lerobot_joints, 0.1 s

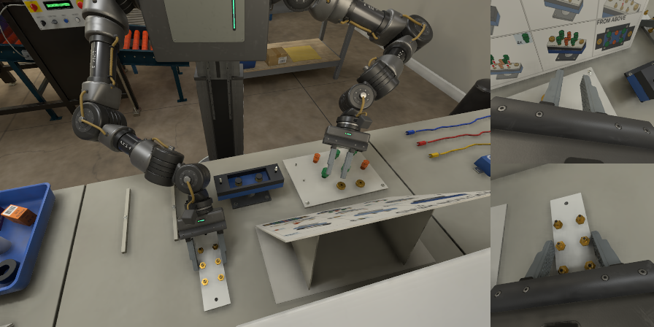R joints 50 9 -73 76 -12 -58 -105, 678 10 836, 75 18 -64, 23 -97 1, 59. L joints 5 72 -29 130 -25 -35 -100, 473 356 916, 72 -26 -64, -34 -94 0, 28. Torso joints 762. Camera 867 91 1429, -64 2 -76, 2 100 0
{"right_j1.pos": 50.0, "right_j2.pos": 9.1, "right_j3.pos": -73.1, "right_j4.pos": 76.2, "right_j5.pos": -11.6, "right_j6.pos": -57.5, "right_j7.pos": -105.0, "right_grip.pos": 54, "left_j1.pos": 5.3, "left_j2.pos": 72.5, "left_j3.pos": -28.7, "left_j4.pos": 129.5, "left_j5.pos": -24.6, "left_j6.pos": -34.5, "left_j7.pos": -99.7, "left_grip.pos": 26, "t1.pos": 762.4}

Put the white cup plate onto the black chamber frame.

{"right_j1.pos": 50.0, "right_j2.pos": 9.8, "right_j3.pos": -71.9, "right_j4.pos": 78.4, "right_j5.pos": -13.6, "right_j6.pos": -58.2, "right_j7.pos": -105.0, "right_grip.pos": 45, "left_j1.pos": 5.2, "left_j2.pos": 72.5, "left_j3.pos": -28.7, "left_j4.pos": 129.6, "left_j5.pos": -24.5, "left_j6.pos": -34.6, "left_j7.pos": -99.7, "left_grip.pos": 26, "t1.pos": 762.4}
